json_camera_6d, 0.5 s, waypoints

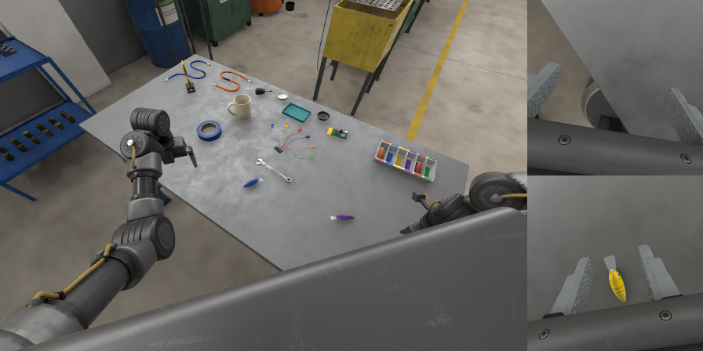R 441 198 656, -1 52 85, 93 -30 19, 48. L -302 -30 743, 0 55 84, 97 -22 14, 110. Base. Camera 723, 0 -55 -84
{"right": {"position": [0.441, 0.198, 0.656], "rotation": [-0.355, -0.797, 0.489, 0.935, -0.299, 0.191], "gripper": 0.048}, "left": {"position": [-0.302, -0.030, 0.743], "rotation": [-0.261, -0.808, 0.528, 0.965, -0.219, 0.142], "gripper": 0.110}, "base": [0.000, 0.000, 0.000]}

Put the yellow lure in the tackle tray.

{"right": {"position": [0.435, 0.223, 0.650], "rotation": [-0.371, -0.788, 0.492, 0.929, -0.310, 0.204], "gripper": 0.048}, "left": {"position": [-0.303, -0.030, 0.744], "rotation": [-0.261, -0.808, 0.528, 0.965, -0.218, 0.143], "gripper": 0.110}, "base": [0.000, 0.000, 0.001]}
